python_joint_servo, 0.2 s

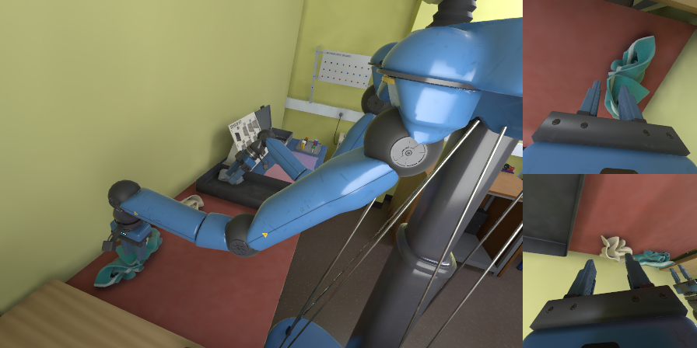R joints 18 9 108 30 -93 -48, 561 -255 170, 48 37 -80, -62 79 -1, 53. L joints 3 34 64 7 -94 -92, 650 214 100, 7 -12 -99, 100 1 7, 34. Torso joints 728. Base. Camera 182 674 704, 23 -86 -45, -94 -32 14
right.servo_j([0.313, 0.155, 1.880, 0.519, -1.620, -0.842])
right.gripper.move(0.053)
left.servo_j([0.046, 0.596, 1.120, 0.125, -1.648, -1.600])
left.gripper.move(0.034)
torso.move(0.728)
base.move(0.000, 0.000, 0.000)

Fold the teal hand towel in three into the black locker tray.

right.servo_j([0.260, 0.109, 1.912, 0.616, -1.596, -0.897])
left.servo_j([0.046, 0.595, 1.121, 0.125, -1.648, -1.599])
